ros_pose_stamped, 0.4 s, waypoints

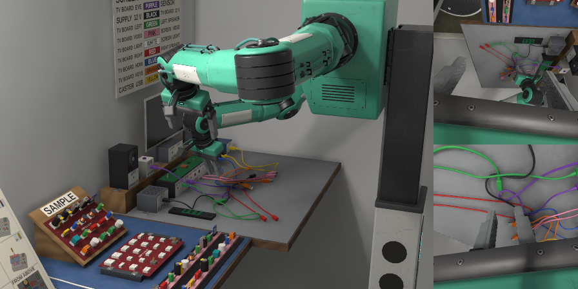R 487 -131 117, -14 -38 -91, 94 -33 -1, 26. L 376 306 388, 3 -51 -86, 99 -10 10, 110. Base. Camera -227 1705 803, 34 -89 -29, -93 -36 1
right_pose: {position: {x: 0.4866, y: -0.1305, z: 0.1172}, orientation: {x: 0.799, y: 0.565, z: -0.170, w: 0.117}}
right_gripper: {position: 0.0256}
left_pose: {position: {x: 0.3764, y: 0.3064, z: 0.3883}, orientation: {x: 0.724, y: 0.638, z: -0.161, w: 0.210}}
left_gripper: {position: 0.1100}
base: {forward: 0.0000, left: 0.0000, turn_left: 0.000}

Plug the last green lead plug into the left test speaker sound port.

right_pose: {position: {x: 0.4700, y: -0.1515, z: 0.0434}, orientation: {x: 0.828, y: 0.523, z: -0.171, w: 0.107}}
left_pose: {position: {x: 0.3765, y: 0.3065, z: 0.3886}, orientation: {x: 0.724, y: 0.638, z: -0.160, w: 0.209}}
